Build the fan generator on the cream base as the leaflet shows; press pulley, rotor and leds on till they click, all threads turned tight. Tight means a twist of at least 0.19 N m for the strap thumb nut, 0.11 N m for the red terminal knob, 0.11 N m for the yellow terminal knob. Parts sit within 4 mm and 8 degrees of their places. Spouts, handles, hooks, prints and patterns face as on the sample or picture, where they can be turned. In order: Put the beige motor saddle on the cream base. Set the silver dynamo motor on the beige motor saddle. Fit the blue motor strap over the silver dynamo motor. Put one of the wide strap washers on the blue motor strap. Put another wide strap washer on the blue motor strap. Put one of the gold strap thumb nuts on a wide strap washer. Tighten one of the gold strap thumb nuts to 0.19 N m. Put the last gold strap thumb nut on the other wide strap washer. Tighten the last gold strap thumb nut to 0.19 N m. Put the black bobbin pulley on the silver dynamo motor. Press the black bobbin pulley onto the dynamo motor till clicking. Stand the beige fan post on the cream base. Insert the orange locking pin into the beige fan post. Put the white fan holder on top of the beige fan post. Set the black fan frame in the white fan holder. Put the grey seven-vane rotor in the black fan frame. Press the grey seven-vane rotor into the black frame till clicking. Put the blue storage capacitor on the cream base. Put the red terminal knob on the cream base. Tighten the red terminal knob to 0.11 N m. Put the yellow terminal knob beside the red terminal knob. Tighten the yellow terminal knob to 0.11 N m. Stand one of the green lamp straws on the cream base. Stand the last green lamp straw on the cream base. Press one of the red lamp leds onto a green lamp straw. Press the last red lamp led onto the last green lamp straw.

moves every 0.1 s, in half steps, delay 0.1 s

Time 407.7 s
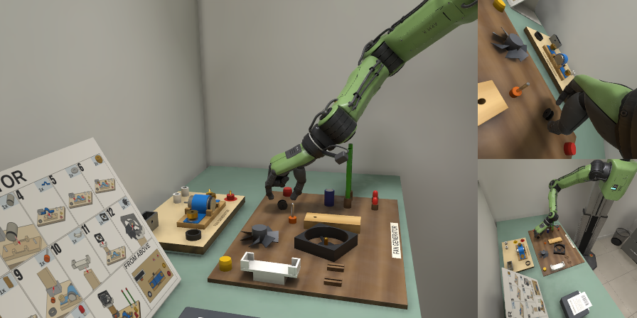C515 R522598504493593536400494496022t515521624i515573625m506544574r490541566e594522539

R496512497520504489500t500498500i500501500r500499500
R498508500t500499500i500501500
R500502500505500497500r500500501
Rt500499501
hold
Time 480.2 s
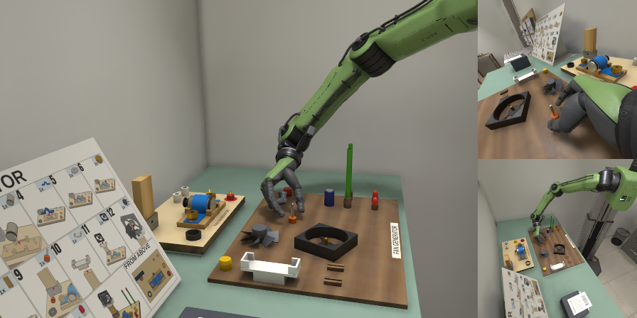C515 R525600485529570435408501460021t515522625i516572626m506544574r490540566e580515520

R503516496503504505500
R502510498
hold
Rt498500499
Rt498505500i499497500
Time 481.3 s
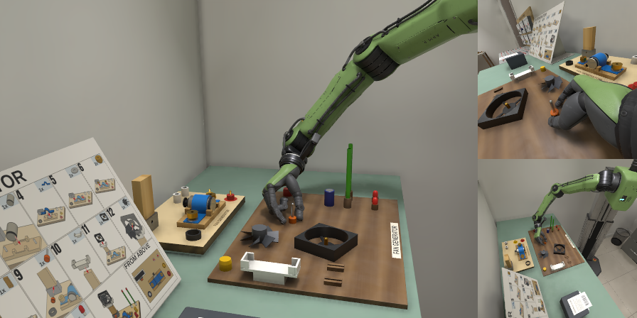C515 R525603484526572436407500463011t517529625i516567626m506544574r490540566e581517520

hold
R502502500t499503500i500495500
Rt499503500i500495500
Rt499499500i500498500
Rt499505498i500493498m500500499
Rt500512496i502487495m500500497r500500497
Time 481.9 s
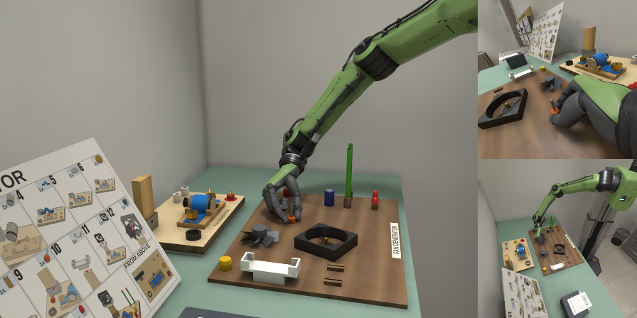C515 R525603484526572436407500463006t516532624i516563626m506544574r490540566e581517520

Rt500517494i502483493
Ri502484494m500500497
Rm500500497r500500497
Rm500500497
Rm500500497r500500497
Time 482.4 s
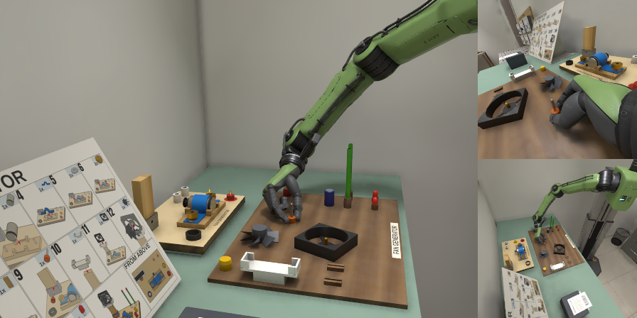C515 R525603484526572436407500463004t516534624i516561625m506544569r490540561e581516520

hold
Rm500500497r500501497
R492488499504494501500
R480472497510488501500
R459470492520488505500t501513496i502487496m500500497r500501498
R443480486529494508500t500508498i501492498
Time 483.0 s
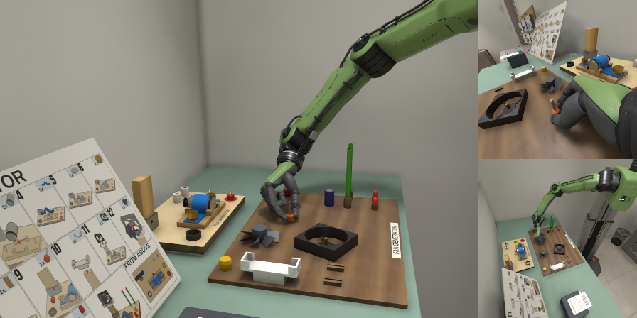C515 R522600484529575440409501458004t516534624i515561625m507544566r490541558e576511520

R438486483535500509500t500506498i501494498m500501498r500501499
R436488483537502509500r500501500
R440492481537506511500i501493498
R446494478536506515500
R457498478534508517500
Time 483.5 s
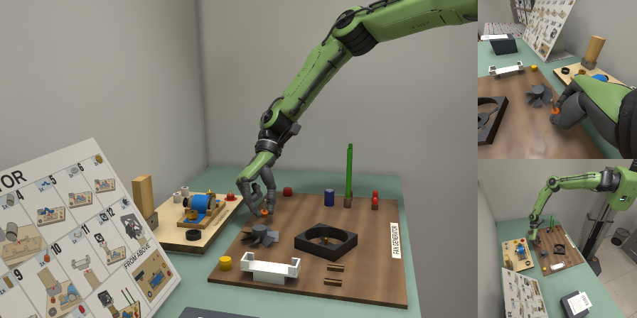C515 R506597481521592466409506460005t516533624i515562625m507545563r490543556e564498515

R464500481534508519500
R474502484531510521500
R482502487529510522500
R491502493529508524500
R500500498531508525500
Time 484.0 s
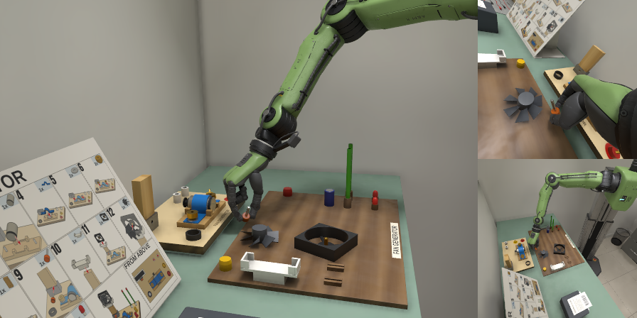C515 R498598477502600493405500468005t516533624i515562625m507545563r490543556e559493511

R511498506531510523500
R523496509531512521500
R532496517532514519500
R537498525530516516500t501507498
R539498536531518512500
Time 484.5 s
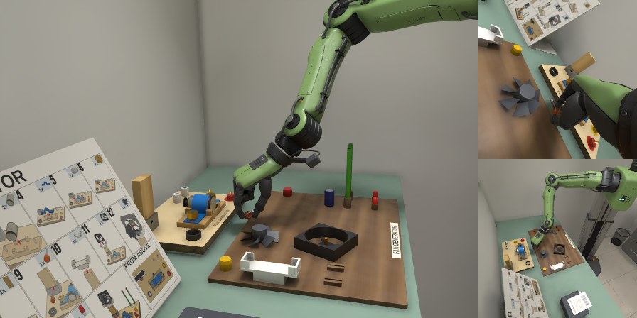C515 R503597482484596524403490478005t516533624i515562625m507545563r490543556e564498515

R539498542531520508500
R535502549534520505500
R533504553532522502500
R530506557533522499500
R526508558533520495500
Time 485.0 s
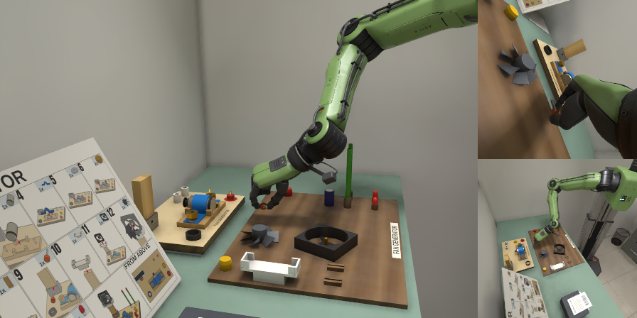C515 R511597494487586550401490491005t516533624i515562625m507545563r490543556e574510519

R522508556531520492500
R519508551530518490500
R518508541524514489500
R516506531518510490500
R510502518511506493500
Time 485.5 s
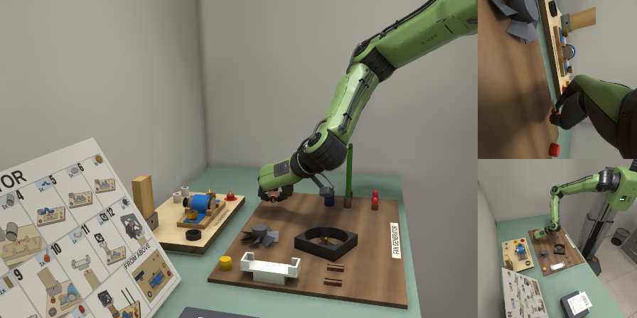C515 R518599507503571570400499505005t516533624i515562625m507545563r490543556e580520518

hold
R500500500
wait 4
R498498500
hold
hold
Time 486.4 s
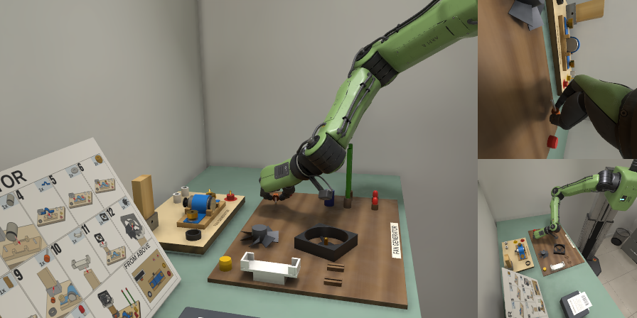C515 R518599509505569573400500507005t516533624i515562625m507545563r490543556e580521517

hold
R498508500500508500500
R498514500500516500500
R498518500498520500500
R498516500498518500500t500505499i501495499
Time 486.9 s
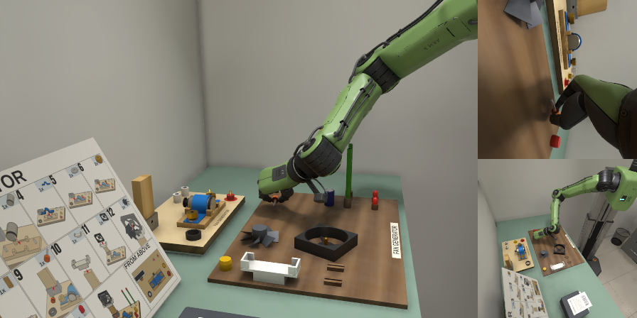C515 R518602509512569571401501516005t516533624i515562625m507545563r490543556e581527514

Rt500502500i500498500
Rt500499500i500501500
R500500500500500500500t501498500i500502500
Rt501496500i500503500
Rt501495500i500504500
